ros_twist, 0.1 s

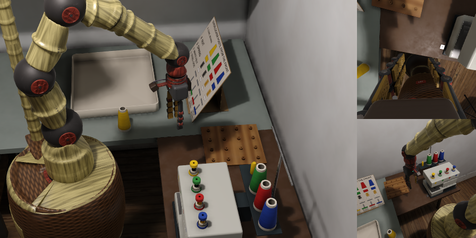R 430 -11 283, -1 -1 -100, -13 -99 1, 52. Base. Camera -168 -1185 1521, 33 65 -69, 89 -46 0

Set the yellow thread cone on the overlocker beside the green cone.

twist: {linear: {x: -0.044, y: 0.230, z: -0.055}, angular: {x: 0.00, y: 0.00, z: 0.00}}
gripper: {position: 0.052}
cmd_vel: {linear: {x: 0.000, y: 0.000}, angular: {z: 0.00}}
